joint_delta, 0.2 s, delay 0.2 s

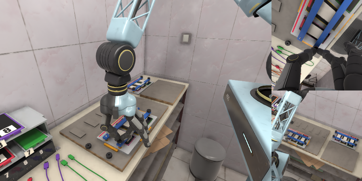R joints 30 40 47 135 -63 31 -131, 497 83 84, 0 0 -100, -94 -34 0, 0, tips 0 -13 176, 30 95 176, 0 9 178, -30 95 176. Torso joints 481. Camera 309 418 447, 33 -84 -43, -93 -37 1

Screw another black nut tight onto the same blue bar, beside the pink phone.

R449480441499535464714500t500509496i500499500m500487494r500500500
